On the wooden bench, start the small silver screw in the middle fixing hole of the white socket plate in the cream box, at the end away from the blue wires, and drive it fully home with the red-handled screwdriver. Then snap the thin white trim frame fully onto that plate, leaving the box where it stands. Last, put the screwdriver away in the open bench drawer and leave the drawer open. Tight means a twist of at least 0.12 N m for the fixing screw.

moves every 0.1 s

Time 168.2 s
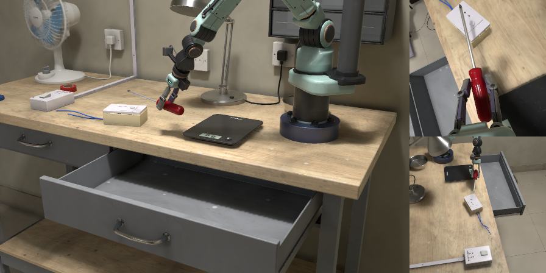C520 R475590566460585535564498577027e535495536

R493511422496490499500
R493515422496491498500
R492518423496491497500
R492521424497491497500
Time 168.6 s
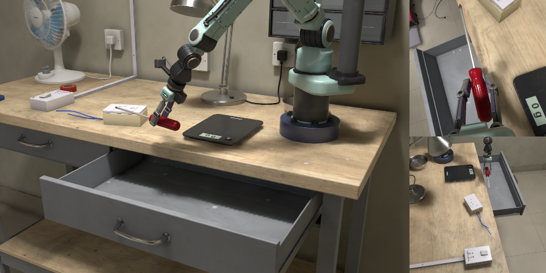C520 R472595542459587528556500583027e538499529

R492524427497491496500
R492529432498492497500
R493537443498493497500
R494546456
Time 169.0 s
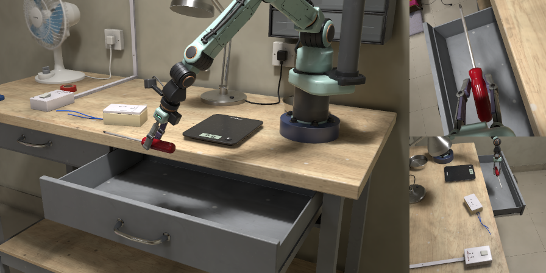C520 R470604522460589523549500587027e536509523

R497557471
R498566484499498499500
R500573493
R500575498
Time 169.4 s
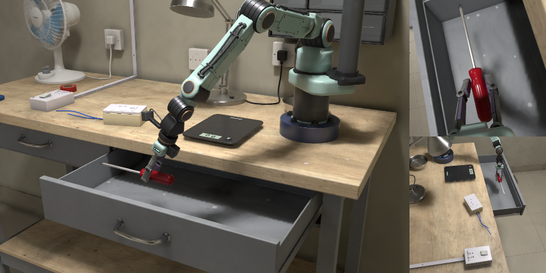C520 R469623517460589522547500588027e532525518

R501571500
R500563500
R501551500
R501538500
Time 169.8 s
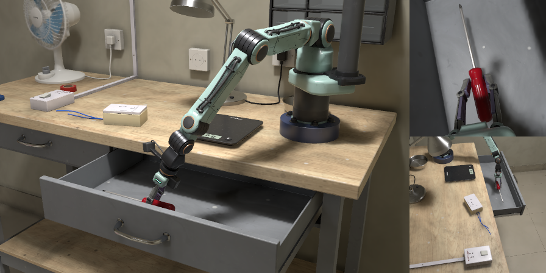C520 R469642517460589521547500588027e529543518

R501526501
R500516500
hold
R500504500
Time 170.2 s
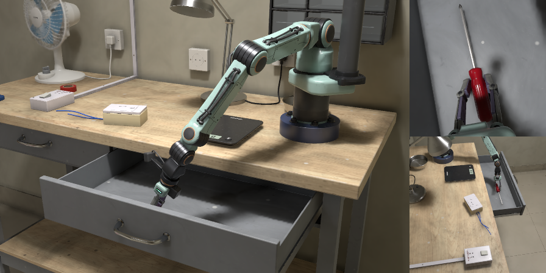C520 R469648517460589521547500588027e529549519

hold
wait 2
R500500500500500500525
hold
hold
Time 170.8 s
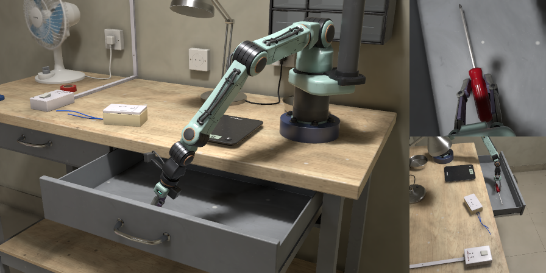C520 R469648517460589521547500588029e529550519

hold
hold
hold
R500498500
R500494500
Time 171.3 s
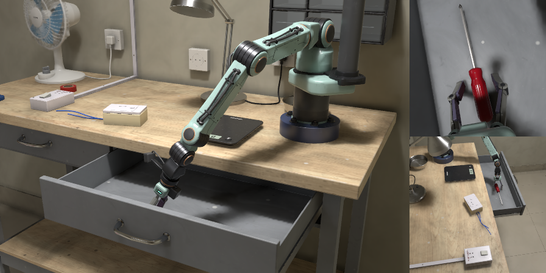C520 R469648517460589521547500588052e529550519

R500486500
R500476500
R500463500
R500450500
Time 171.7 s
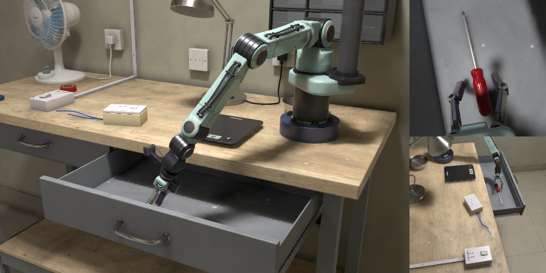C520 R469642517460589521547500588052e529544518

R500440500
R500432500
R500428500
R500426500
